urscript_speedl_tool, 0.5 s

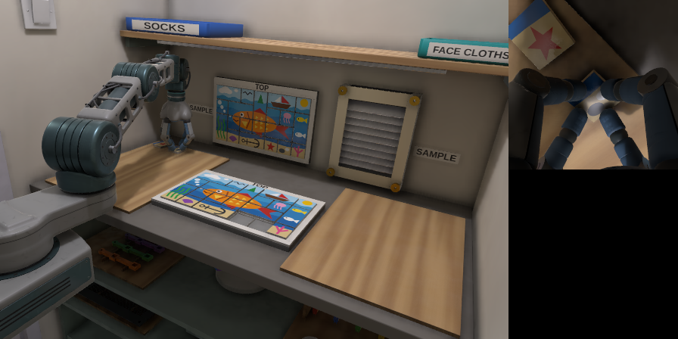R -246 422 1244, 0 100 0, 86 0 -50, 28, tips 0 -23 155, 24 0 155, 0 24 155, -23 0 155. Base. Camera 455, 2 37 93, 100 -6 0

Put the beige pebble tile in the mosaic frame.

speedl(in_tool([-0.042, 0.075, -0.002, 0.00, 0.00, 0.31]), a=5)
rq_move(235)
set_thumb([0.000, 0.000, 0.000])
set_index([0.000, 0.000, 0.000])
set_middle([0.000, 0.000, 0.000])
set_ring([0.000, 0.000, 0.000])
set_base([0.000, 0.000, 0.000])
